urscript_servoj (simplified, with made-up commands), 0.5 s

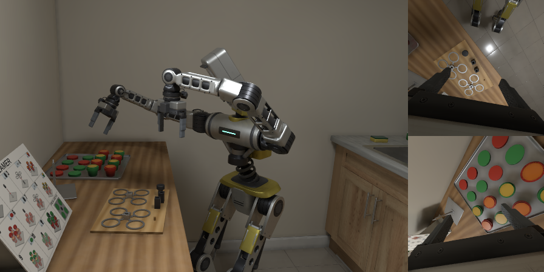R joints 89 97 -65 88 -88 83 64, 397 -587 206, 52 -3 -86, -82 -30 -48, 110. L joints 130 0 -98 68 -49 98 -112, 400 -54 294, 0 0 -100, 0 100 0, 110. Torso joints 364. Base. Camera 1274 923 607, -71 -66 -24, -68 73 4
right: servoj([1.5594, 1.6866, -1.1351, 1.5349, -1.5364, 1.4541, 1.1227])
right: rq_move(0)
left: servoj([2.2764, 0.0012, -1.7185, 1.1838, -0.8636, 1.7123, -1.9587])
left: rq_move(0)
set_torso([0.364])
set_base([0.000, 0.000, 0.0000])

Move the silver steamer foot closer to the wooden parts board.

right: servoj([1.6351, 1.5775, -1.1356, 1.5930, -1.6803, 1.4968, 0.8102])
left: servoj([2.2777, 0.0006, -1.7178, 1.1815, -0.8628, 1.7144, -1.9595])
set_torso([0.363])
set_base([0.000, 0.000, -0.0003])
